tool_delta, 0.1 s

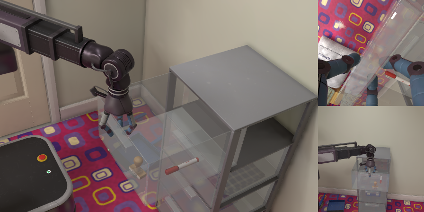R -70 845 884, 1 100 0, 86 -1 52, 30, tips 0 -27 147, 17 12 144, -17 12 144. Camera 1031, 4 64 77, 100 -7 0

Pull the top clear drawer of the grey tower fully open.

R499495500500500500485t500518493i497486495m502486496
